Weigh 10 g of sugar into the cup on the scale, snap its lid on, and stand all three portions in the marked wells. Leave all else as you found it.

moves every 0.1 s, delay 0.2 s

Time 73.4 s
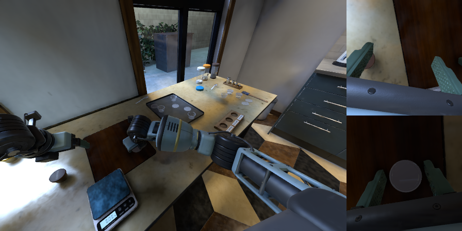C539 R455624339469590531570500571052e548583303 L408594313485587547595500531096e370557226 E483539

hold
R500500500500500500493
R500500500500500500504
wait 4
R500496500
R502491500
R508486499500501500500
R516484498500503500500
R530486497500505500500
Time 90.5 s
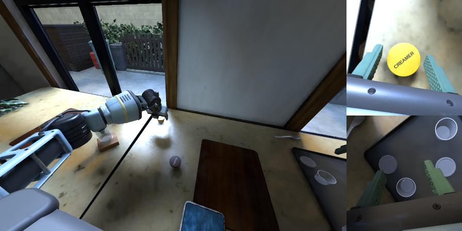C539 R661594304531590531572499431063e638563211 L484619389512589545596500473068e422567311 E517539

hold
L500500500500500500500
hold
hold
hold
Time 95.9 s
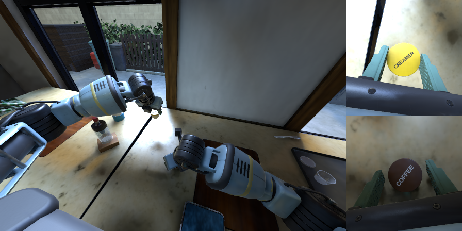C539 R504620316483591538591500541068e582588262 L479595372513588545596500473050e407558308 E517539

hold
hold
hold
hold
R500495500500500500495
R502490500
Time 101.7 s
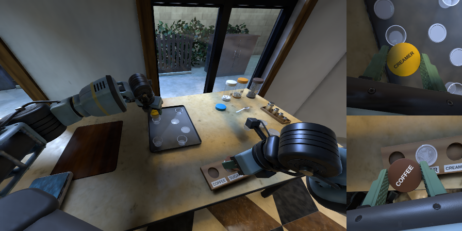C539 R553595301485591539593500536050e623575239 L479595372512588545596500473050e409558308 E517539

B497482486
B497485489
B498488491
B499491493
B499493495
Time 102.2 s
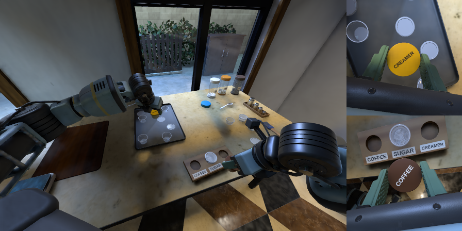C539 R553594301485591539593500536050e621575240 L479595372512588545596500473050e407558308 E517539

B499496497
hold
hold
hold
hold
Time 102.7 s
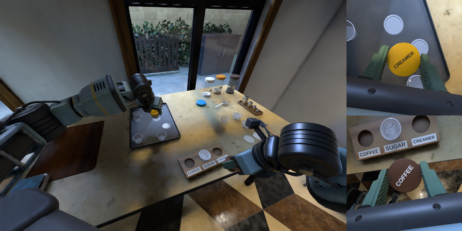C539 R553594301485591539593500536050e621575240 L479595372513588545596500473050e407558308 E517539

hold
R495502501
R487505502500501500500
R478510503
R470513504500502500500
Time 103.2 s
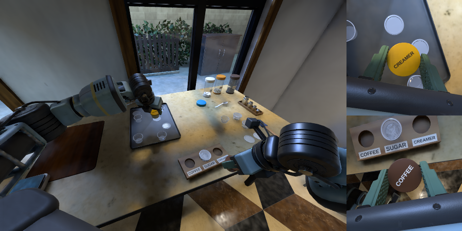C539 R550596301485591539593500536050e619575242 L479595372512588545596500473050e407558308 E517539

R463516505500503500500
R459517506500503500500
R461516506500502500500
R466514504500502500500
R475511503
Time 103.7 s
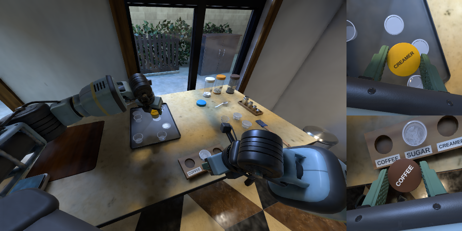C539 R533603304487591539595500532050e605581253 L479595372512588545596500473050e407558308 E517539

R484507502
R492503501
hold
hold
hold
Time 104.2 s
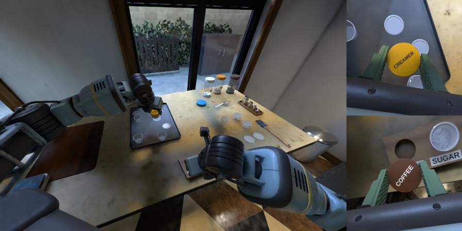C539 R523607305488591540595500530050e598584257 L479595372513588545596500473050e407558308 E517539

R500501504
R499503510500501500500
R497505517
R496506521
R496509520
R497511517
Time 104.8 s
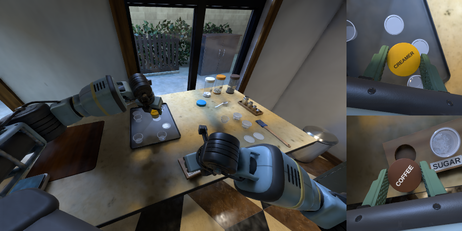C539 R522609312488591539596500530050e596583258 L479595372512588545596500473050e407558308 E517539

R498514510
R499515503
R500514500
R500511500
R500508500
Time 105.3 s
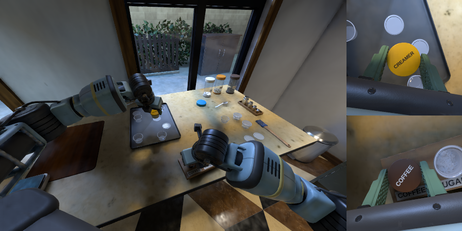C539 R521616316488591540595500530050e594586258 L479595372513588545596500473050e407558308 E517539

R500506500
hold
hold
R501501500500500500513
hold
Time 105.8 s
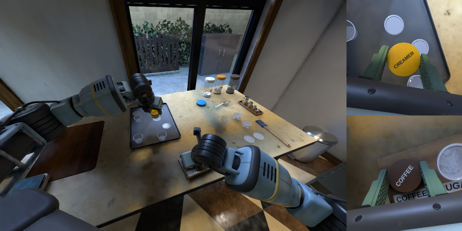C539 R521619316488591540595500530050e594587257 L479595372513588545596500473050e407558308 E517539

hold
hold
L501500499
L506501496500502500500
R500499500 L514502491500504500500
R500494500 L524504483500506500500
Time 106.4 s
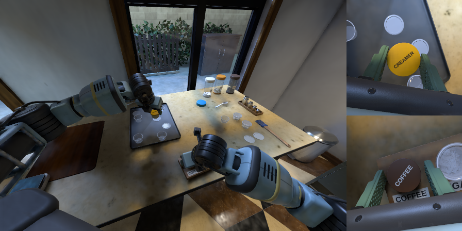C539 R521619316488591540595500530063e594587257 L480595372513588545596500472050e407558308 E517539

R501488499500500500505 L534506476500508500500
R505480498500501500500 L540507472500510500500
R513476497500503500500 L543507469500511500500
R528478494501507500500 L543507469500511500500
R541483490502510500500 L543507470500511500500e523504505
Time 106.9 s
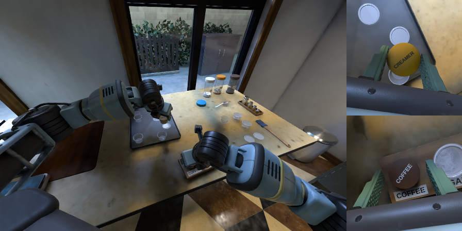C539 R523612316488591540596500529068e596584258 L496598361519588543591500459050e415561310 E517539

R550487487502513500500 L544507469500511499500e526503505
R552489486501514500500 L543507469500511499500
R553489486501513500500 L543507469499511500500
R552490487502513500500e533490471 L542507470499510500500
R553490487502514499500 L543507469500510500500
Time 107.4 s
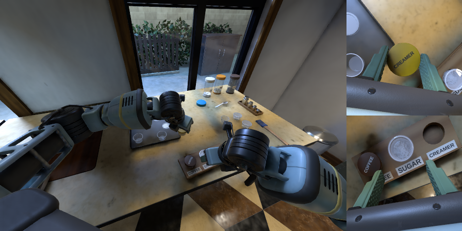C539 R549603309498589545600500506068e613581246 L522602342528588537580500440050e430563313 E517539

R553489486502514499500 L543507469500511499500
R553489486501513500500 L541506471500511499500
R553489486502513500500 L537506473500510500500
R551490487502513500500 L528505479500507500500
R547491488501512500500 L518503487500504500500
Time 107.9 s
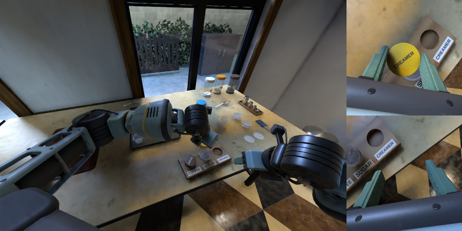C539 R575598302508588547598500483068e629575227 L542606327535588532568500427050e448566312 E517539

R535492491501509499500 L508501495500502500500
R523495494501506499500
R511498497 L499500500
R503500499500501500500
hold
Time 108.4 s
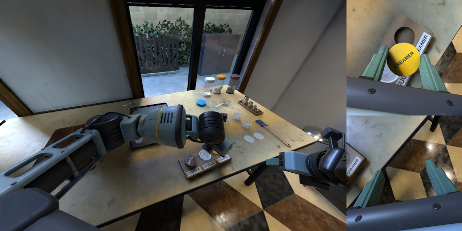C539 R595594297517586547594500466068e635571215 L549607322536588530563500423050e452567311 E517539

hold
L503501503
L507502506
L513504510
L517505513
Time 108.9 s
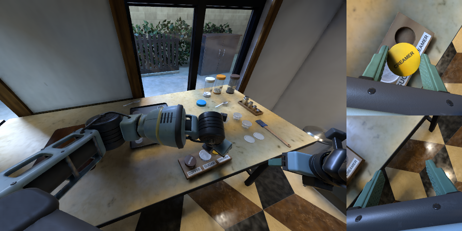C539 R595594297517586547594500466068e635571215 L550607324536588530564500423050e454567311 E517539

L516508513
L512510510
L506512505
L502513502
L501513500
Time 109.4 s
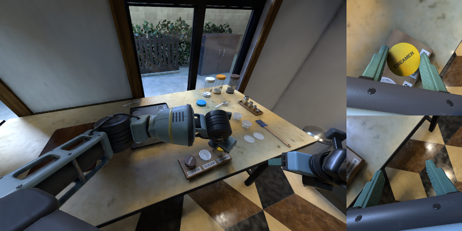C539 R595594297517586547594500466068e635571215 L557612329536589529564500423050e460568309 E517539

L500512500
L500509500
L500505500e499499500
L500502500
hold
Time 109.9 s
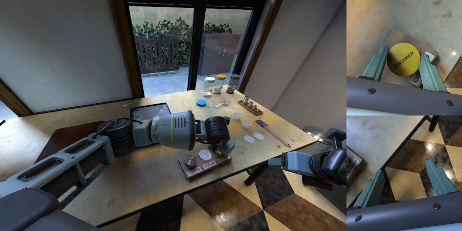C539 R595594297517586547594500466068e635571215 L557617329536588530564500423050e460571308 E517539

hold
hold
L500501500500500500513
hold
L500500500
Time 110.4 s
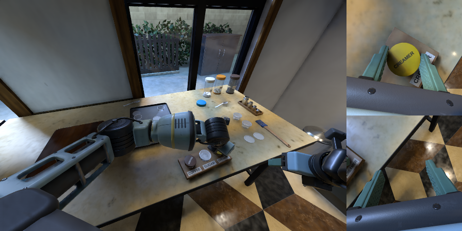C539 R595594297517586547594500466068e635571215 L557618329536588530564500423059e460570308 E517539

hold
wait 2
L500497500
L500491500
L497484501500499500505
L491478502500498500500
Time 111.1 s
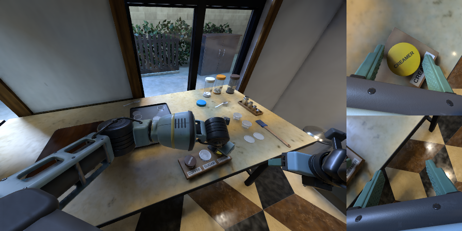C539 R595594297517586547594500466068e635571215 L557615329536588530564500423063e460570308 E517539

L479477505500496500500
L464481509500493500500
L453487511501491500500
L448489512501489500500
L447490512500489500500
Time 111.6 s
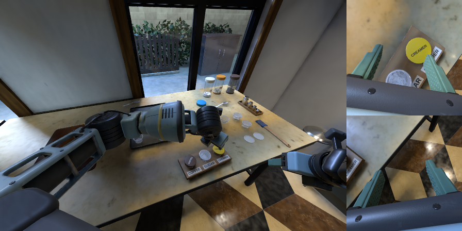C539 R595594297517586547594501466068e635571215 L542606333533588534571500429068e448566312 E517539

L446491512500489500500
L446492512500489500500e454493498
L446491513501489500500
L445491513501489500500
L444491512500489500500
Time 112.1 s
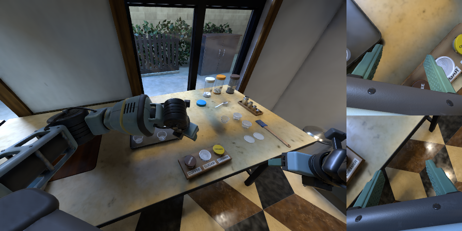C539 R595594297517586547594501466068e635571215 L513601339526587541584500446068e423563312 E517539

L445490512500489500500
L446491512500489500500
L447491512500489500500e461490484
L449492511501489500500e465489483
L457492509501491500500
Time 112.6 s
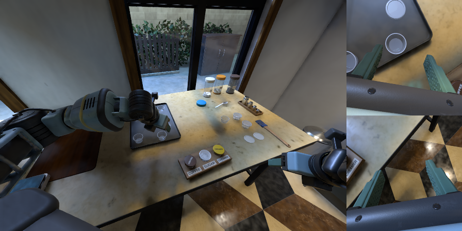C539 R595594297517586547594501466068e635571215 L481595346517587547594500466068e399560304 E517539

L470494507500494500500
L483497504500496501500
L493499502
L499500500500500500500
L500500500
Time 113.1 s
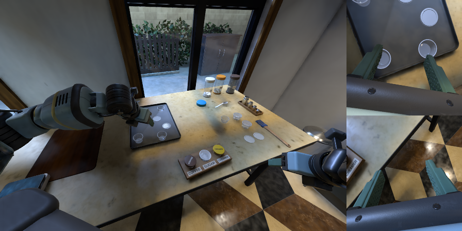C539 R595594297517586547594500466068e635571215 L469593349513586549597500474068e390557299 E517539

hold
hold
hold
hold
hold
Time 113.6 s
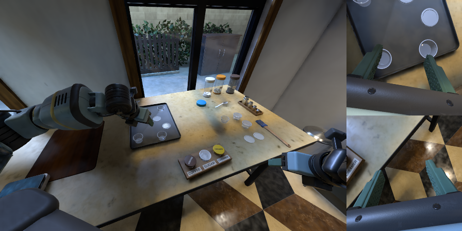C539 R595594297517586547594500466068e635571215 L469593349513586549597500474068e390557299 E517539

hold
hold
hold
hold
hold
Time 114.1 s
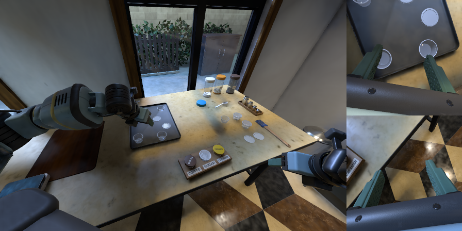C539 R595594297517586547594500466068e635571215 L469593349513586549597500474068e390557299 E517539

done
